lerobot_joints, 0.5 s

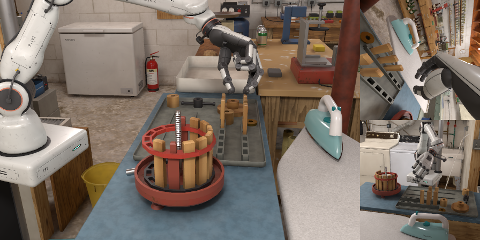R joints -34 24 82 -68 61 12, 717 241 205, 19 -56 -81, 95 32 0, 24, tips 21 44 177, 34 88 178, 9 90 178, -14 57 94, -30 56 84. Torso joints 510. Base. Camera 941 -816 538, -34 86 -38, 93 36 -2
{"j1.pos": -33.8, "j2.pos": 24.1, "j3.pos": 82.2, "j4.pos": -67.9, "j5.pos": 60.7, "j6.pos": 11.9, "grip.pos": 17, "thumb_x.pos": 20.8, "thumb_y.pos": 43.9, "thumb_z.pos": 176.8, "index_x.pos": 34.1, "index_y.pos": 88.5, "index_z.pos": 178.2, "middle_x.pos": 9.0, "middle_y.pos": 89.5, "middle_z.pos": 178.0, "ring_x.pos": -13.8, "ring_y.pos": 57.2, "ring_z.pos": 93.5, "little_x.pos": -30.2, "little_y.pos": 55.9, "little_z.pos": 84.5, "t1.pos": 509.7, "forward.pos": 0.0, "left.pos": 0.0, "turn_left.pos": 0.0}

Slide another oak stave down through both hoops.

{"j1.pos": -38.9, "j2.pos": 39.4, "j3.pos": 64.2, "j4.pos": -74.9, "j5.pos": 76.6, "j6.pos": 14.2, "grip.pos": 17, "thumb_x.pos": 20.9, "thumb_y.pos": 44.2, "thumb_z.pos": 176.8, "index_x.pos": 34.1, "index_y.pos": 88.1, "index_z.pos": 178.1, "middle_x.pos": 9.0, "middle_y.pos": 89.5, "middle_z.pos": 177.9, "ring_x.pos": -13.9, "ring_y.pos": 57.3, "ring_z.pos": 93.2, "little_x.pos": -30.6, "little_y.pos": 56.0, "little_z.pos": 84.2, "t1.pos": 509.7, "forward.pos": 0.1, "left.pos": 0.1, "turn_left.pos": 0.0}
